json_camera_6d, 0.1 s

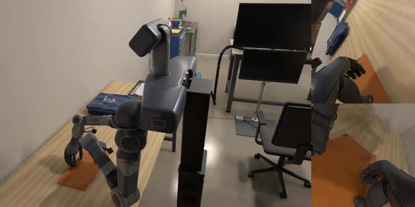R -454 337 1275, 1 88 47, -25 46 -85, 46, tips 15 16 124, 21 77 125, 4 77 125, -13 77 122, -28 79 110. L -314 300 1207, -23 83 51, -25 45 -86, 54, tips 15 -13 124, 21 -81 125, 4 -82 125, -13 -82 122, -27 -83 109. Base. Camera 927, -1 -87 -48
{"right": {"position": [-0.454, 0.337, 1.275], "rotation": [0.968, 0.110, -0.227, -0.252, 0.459, -0.852], "gripper": 0.046, "thumb": [0.015, 0.016, 0.124], "index": [0.021, 0.077, 0.125], "middle": [0.004, 0.077, 0.125], "ring": [-0.013, 0.077, 0.122], "little": [-0.028, 0.079, 0.110]}, "left": {"position": [-0.314, 0.300, 1.207], "rotation": [0.942, 0.320, -0.102, -0.246, 0.454, -0.857], "gripper": 0.054, "thumb": [0.015, -0.013, 0.124], "index": [0.021, -0.081, 0.125], "middle": [0.004, -0.082, 0.125], "ring": [-0.013, -0.082, 0.122], "little": [-0.027, -0.083, 0.109]}, "base": [0.000, 0.000, 0.000]}

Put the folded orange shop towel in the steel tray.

{"right": {"position": [-0.454, 0.338, 1.276], "rotation": [0.968, 0.110, -0.227, -0.252, 0.459, -0.852], "gripper": 0.046, "thumb": [0.015, 0.017, 0.124], "index": [0.021, 0.077, 0.125], "middle": [0.004, 0.077, 0.125], "ring": [-0.012, 0.077, 0.122], "little": [-0.027, 0.079, 0.110]}, "left": {"position": [-0.314, 0.300, 1.207], "rotation": [0.942, 0.320, -0.102, -0.246, 0.453, -0.857], "gripper": 0.054, "thumb": [0.015, -0.013, 0.124], "index": [0.021, -0.081, 0.125], "middle": [0.004, -0.082, 0.125], "ring": [-0.013, -0.082, 0.122], "little": [-0.027, -0.083, 0.109]}, "base": [0.000, 0.000, 0.000]}
